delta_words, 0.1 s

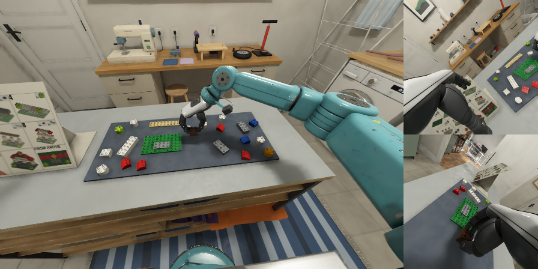R -32 373 375, 1 100 0, -100 1 0, 26, tips 15 26 124, 24 67 125, 6 67 125. L -439 83 167, 0 100 0, 12 0 -99, 96, tips 15 12 123, 21 -106 124, 4 -106 125. Base. Head -7 47. Camera 1317, 0 73 68, 100 0 0

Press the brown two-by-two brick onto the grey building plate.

R left 58 down 5 ccw 3 tipleft 1 close 15t503524492i498486496m500488496 L right 0 tipaway 0 E501500
